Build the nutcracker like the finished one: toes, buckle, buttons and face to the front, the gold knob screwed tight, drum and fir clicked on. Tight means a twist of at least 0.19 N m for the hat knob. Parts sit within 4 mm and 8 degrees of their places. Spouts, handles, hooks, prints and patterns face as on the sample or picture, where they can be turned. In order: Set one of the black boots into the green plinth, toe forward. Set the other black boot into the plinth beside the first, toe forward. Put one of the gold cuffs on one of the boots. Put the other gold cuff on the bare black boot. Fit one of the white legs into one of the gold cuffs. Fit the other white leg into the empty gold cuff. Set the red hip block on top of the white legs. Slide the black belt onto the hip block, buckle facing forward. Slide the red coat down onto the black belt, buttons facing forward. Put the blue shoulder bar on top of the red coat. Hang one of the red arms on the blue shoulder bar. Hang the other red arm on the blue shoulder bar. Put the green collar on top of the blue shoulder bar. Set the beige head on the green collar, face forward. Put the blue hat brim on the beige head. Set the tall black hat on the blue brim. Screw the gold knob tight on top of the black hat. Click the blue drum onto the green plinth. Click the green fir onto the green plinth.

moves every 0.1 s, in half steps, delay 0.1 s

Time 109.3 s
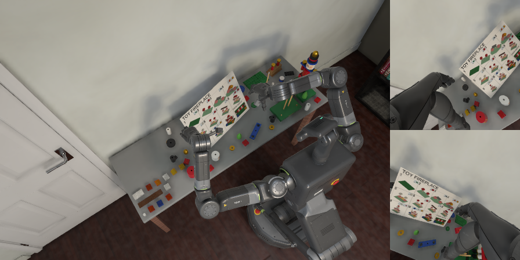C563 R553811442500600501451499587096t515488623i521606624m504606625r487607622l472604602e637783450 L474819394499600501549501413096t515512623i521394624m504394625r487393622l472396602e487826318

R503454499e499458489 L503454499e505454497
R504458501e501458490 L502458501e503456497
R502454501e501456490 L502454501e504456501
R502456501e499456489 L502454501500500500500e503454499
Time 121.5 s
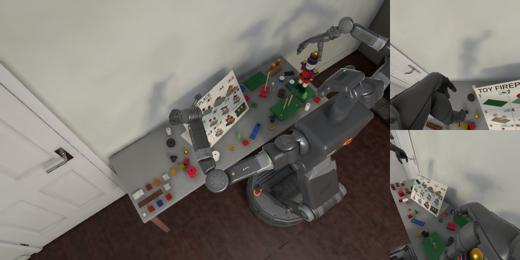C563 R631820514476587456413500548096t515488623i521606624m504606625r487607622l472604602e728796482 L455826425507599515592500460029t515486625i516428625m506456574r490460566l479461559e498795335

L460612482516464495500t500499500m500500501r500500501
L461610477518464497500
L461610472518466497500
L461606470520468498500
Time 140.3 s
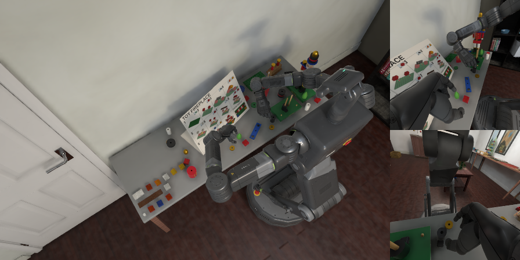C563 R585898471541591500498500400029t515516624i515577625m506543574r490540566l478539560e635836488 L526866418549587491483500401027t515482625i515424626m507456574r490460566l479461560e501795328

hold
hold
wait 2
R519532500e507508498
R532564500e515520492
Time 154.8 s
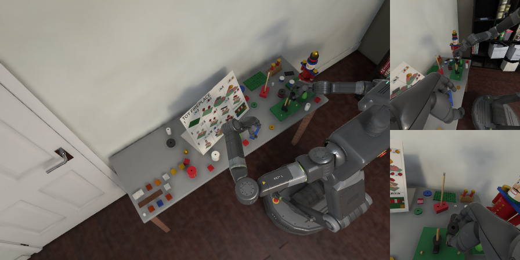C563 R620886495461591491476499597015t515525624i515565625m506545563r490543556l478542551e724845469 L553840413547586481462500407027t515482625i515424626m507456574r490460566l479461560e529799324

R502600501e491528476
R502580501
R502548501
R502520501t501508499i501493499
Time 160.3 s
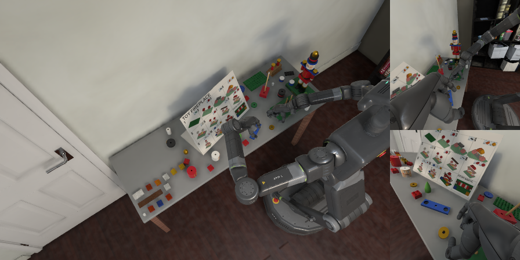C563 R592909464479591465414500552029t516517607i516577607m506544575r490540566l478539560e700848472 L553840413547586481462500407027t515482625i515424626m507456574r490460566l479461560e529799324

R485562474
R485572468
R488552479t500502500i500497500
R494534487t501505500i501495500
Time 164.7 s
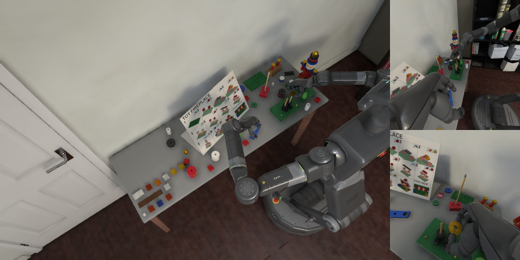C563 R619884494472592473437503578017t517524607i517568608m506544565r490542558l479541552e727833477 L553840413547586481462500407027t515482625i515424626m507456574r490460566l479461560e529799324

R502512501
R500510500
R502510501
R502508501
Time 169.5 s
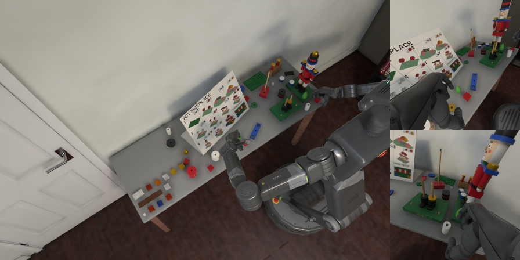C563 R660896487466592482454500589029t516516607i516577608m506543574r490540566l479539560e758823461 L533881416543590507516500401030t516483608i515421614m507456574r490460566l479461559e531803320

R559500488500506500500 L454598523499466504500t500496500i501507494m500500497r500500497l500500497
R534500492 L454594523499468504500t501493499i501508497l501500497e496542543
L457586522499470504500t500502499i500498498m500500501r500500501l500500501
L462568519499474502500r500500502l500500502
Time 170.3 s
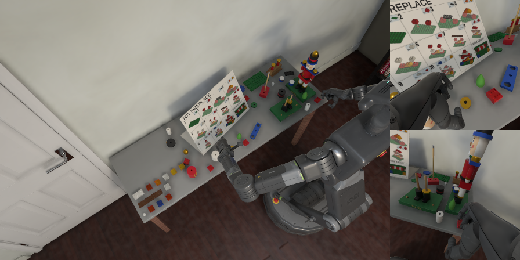C563 R670896485465592484457500590029t516516607i516577608m506543574r490540566l479539560e765813457 L519909423536591519548500412029t516483607i516423607m507456574r490460565l478461559e531818333

hold
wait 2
L499498502
R498500499 L497498501
hold
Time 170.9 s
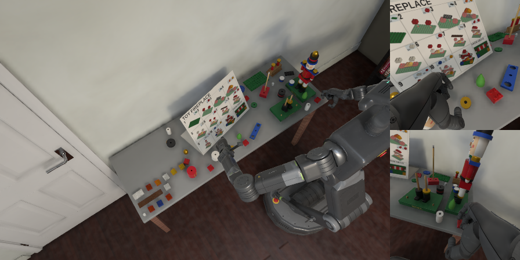C563 R670896485465592484457500590029t516516607i516577608m506543574r490540566l479539560e765813457 L519909423535592519548500412029t516483607i516423607m507456574r490460566l478461559e531819333

hold
hold
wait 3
L512532508500498500500
L525562515
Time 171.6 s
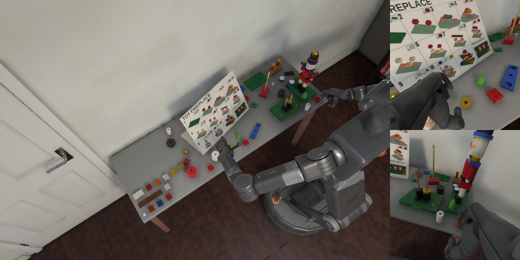C563 R670897485465592484457500590029t516516607i516577608m506543574r490540566l479539560e765813457 L519909423535592519548500412029t516483607i516423607m507456574r490460566l478461559e531819333

L531574515
L522554511t500498500i500502501
L515536507t501495500i500505501
R500498500 L509524505i500505500
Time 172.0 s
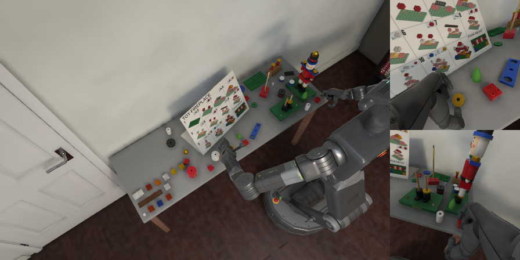C563 R670897485465592484457500590029t516516607i516577608m506543574r490540566l479539560e765813457 L523921425536591520549500413029t516483607i516423607m507456574r490460566l478461559e534827337

L505514504t501496500i501505500
Li501505500
L500502500t500498500i501505500
L500500500i500505500
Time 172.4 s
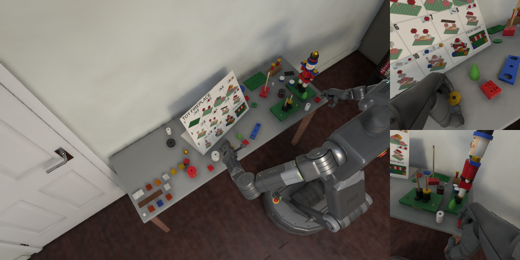C563 R670896485465592484457500590029t516516607i516577608m506543574r490540566l479539560e765813457 L525924426535591520549500413021t517478607i517429608m507456574r490460566l478461559e535830339

Lt500501500i500501500
Lt499498499i500502499
Lt500495499i501504498m500500497r500500498l501500498
Lt500494498i501505497r500500497
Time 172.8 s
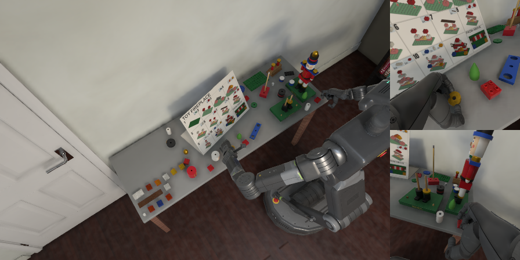C563 R670896485465592484457500590029t516516607i516577608m506543574r490540566l479539560e765813457 L525924426535592520549500413019t517478606i517432608m507456574r490460566l478461559e535830339

Lt500498499i501503499m500500497l501499497
L503488503501502498500i500502499m500500497r500500497
L506466508501504496500m500500497r500500497l500500498e485474499
L515442520502508494500m500500497l500500498
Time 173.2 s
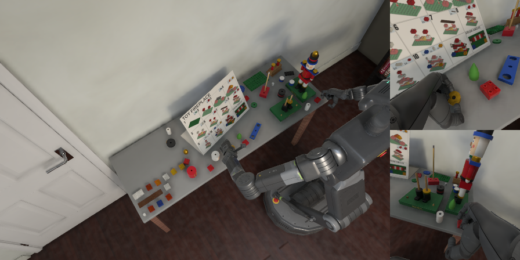C563 R670896485465592484457500590029t516516607i516577608m506543574r490540566l479539560e765813457 L525923426536591519548500412018t517477606i517432607m507456570r490460562l479460556e535830338

L527428534503514492500m500500497r500499498l500500498
L544422551503520491500
L553424562503522492500
L566430568501522496500t499500500r500499499l500499499
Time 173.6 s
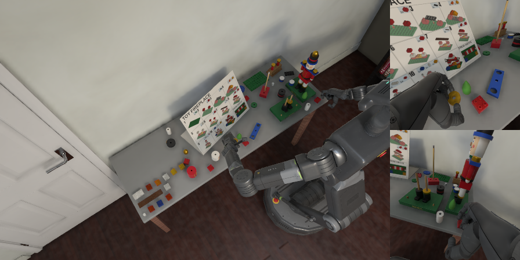C563 R670896485465592484457500590029t516516607i516577608m506543574r490540566l479539560e765813458 L531909434542589517539499408018t517477606i517431607m507456566r490459560l479460554e531823340

L571438572499520497500e484462554
L576446569498516499500
L582452571498514499500t500498499i500504499
L587460567499512502500
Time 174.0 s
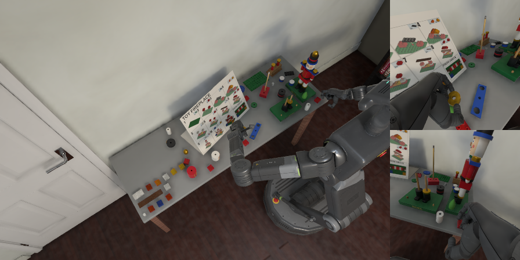C563 R670896485465592484457500590029t516516607i516577608m506543574r490540566l479539560e765813457 L545898447545589511528498404018t517477606i517432607m507456566r490459559l478459553e528816350

L590464566500510500500
L591468564500508500500
L593470563
L593472563498502499500e517506569
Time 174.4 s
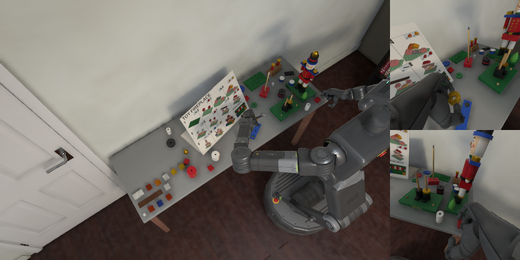C563 R670897485465592484457500590029t516516607i516577608m506543574r490540566l479539560e765813457 L562891460545589508521498402018t517476606i517432608m507456566r490459559l478459553e528813363

L594472561e522514566
L593470563500498500500e527520566
L594472561500494500500e533528566
L596474559499492502500e539530568
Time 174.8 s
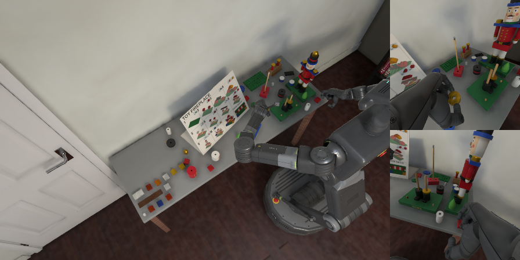C563 R670897485465592484457500590029t516516607i516577608m506543574r490540566l479539560e765813457 L581886473545589507521497402018t517476606i517432608m507456566r490459559l478459553e532815377

L597478557499490502500e546530570
L597482556499490504500e554532573
L595490550498488506500e558528572
L585494541498488506500e558524566
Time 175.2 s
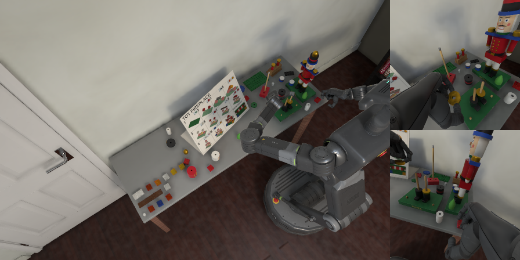C563 R670897485465592484457500590029t516516607i516577608m506543574r490540566l479539560e765813457 L600882484543590509527496404018t517476606i517432608m507456566r490459559l478459553e540821390

L570498532498490506500e550516552
L545500517499494504500
L521500507
hold
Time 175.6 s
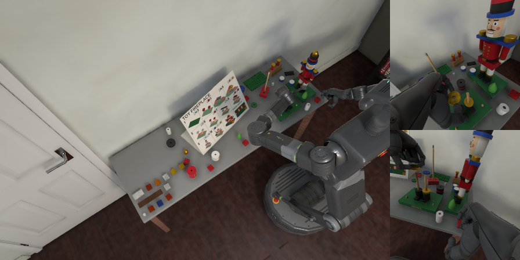C563 R670897485465592484457500590029t516516607i516577608m506543574r490540566l479539560e765813457 L612883490539591510533496406018t517476606i517432608m507456566r490459559l478459553e550824401

hold
hold
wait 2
L499498497
L497498495
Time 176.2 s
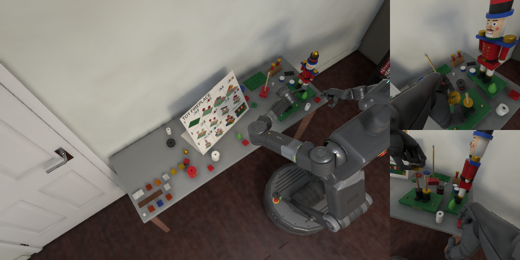C563 R670897485465592484457500590029t516516607i516577608m506543574r490540566l479539560e765813457 L612883490539591510533496406018t517476606i517432608m507456566r490459559l478459553e551825402

hold
hold
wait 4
L501504498504500501500
L501508496508500501500
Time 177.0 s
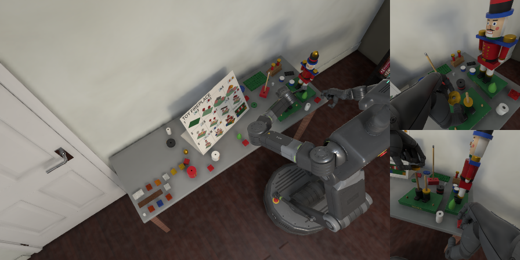C563 R670897485465592484457500590029t516516607i516577608m506543574r490540566l479539560e765813457 L612883490539591510533496406018t517476606i517432608m507456566r490459559l478459553e551825401

L501512496
L499512497
L501512498
L501510498
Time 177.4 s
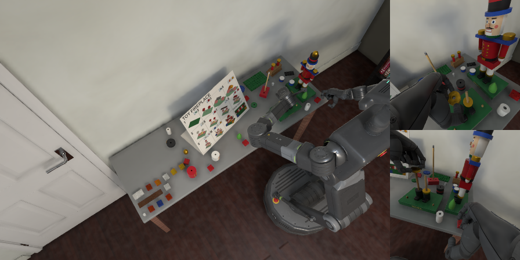C563 R670897485465592484457500590029t516516607i516577608m506543574r490540566l479539560e765813457 L612885490539591513533500406018t517476606i517432608m507456566r490459559l478459553e551827400

L501510498
L498508499
L499506497
hold
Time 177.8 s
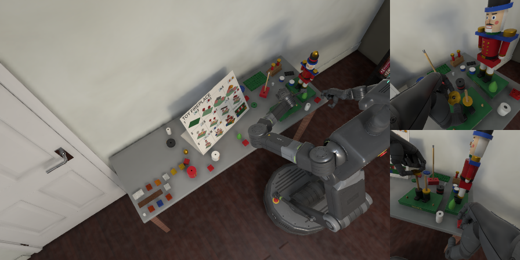C563 R670897485465592484457500590029t516516607i516577608m506543574r490540566l479539560e765813457 L613887490539591513533500406018t517476606i517432608m507456566r490459559l478459553e552829400

hold
hold
L498532499
L498566499e520532496
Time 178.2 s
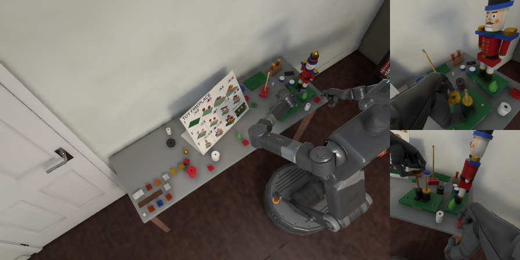C563 R670897485465592484457500590029t516516607i516577608m506543574r490540566l479539560e765813457 L613888490539591513533500406018t517476606i517432608m507456566r490459559l478459553e552829400

L499592497i501504499e527542494
L499586497e528540497
L499562497e522530497
L500528500i500503499
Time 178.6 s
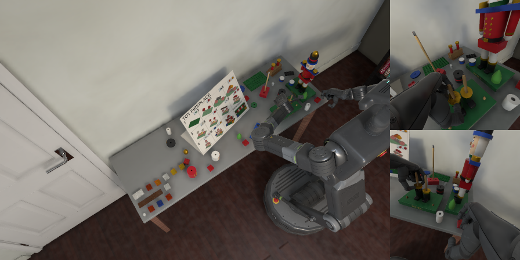C563 R670897485465592484457500590029t516516607i516577608m506543574r490540566l479539560e765813457 L612904490539591513533499405018t517476606i517432608m507456566r490459559l478459553e556836399

L500506500t500499500i500501500
Lt500501500i500499500
Lt500502500i500499500
Lt500503500i500498500
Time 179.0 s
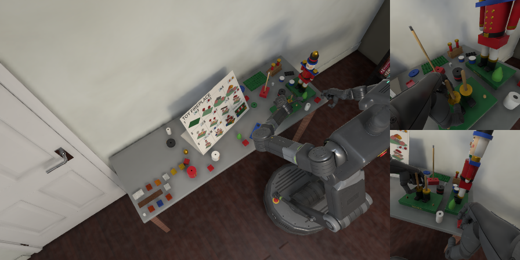C563 R670897485465592484457500590029t516516607i516577608m506543574r490540566l479539560e765813457 L613906490539591513533500406019t517478606i517431608m507456566r490459559l478459553e558838399

Lt500503500i500497500
Lt499505500i499493499m500500501r500500501l500500501
Lm500500504r500500502l500502503
Li499495500m500500506l500501504
Lm500500506r500500502
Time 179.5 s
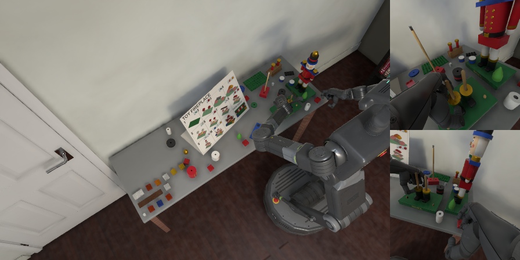C563 R670897485465592484457500590029t516516607i516577608m506543574r490540566l479539560e765813457 L613906490539591513533500406027t517482606i517425607m507456567r490459560l478460554e558838399

Lr500500502l501501502
Lm500500502l500500502
Lr500500502
Lm500500501r500500502l500500502
hold
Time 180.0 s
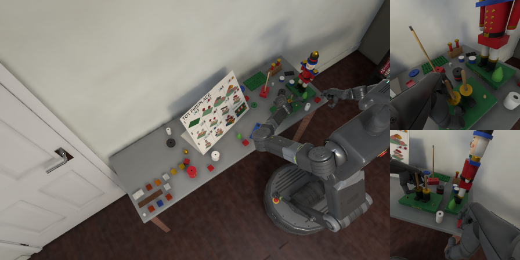C563 R670897485465592484457500590029t516516607i516577608m506543574r490540566l479539560e765813457 L613906490539591513533500406029t516483607i516423608m507456574r490459563l478461559e558838399

Lr500500502
Rt500500501i500501502
Rt501496508i499507510 Lr500501501
Rt502487515i498517516
Rt499477515i499522513
Rt498477509i500517507
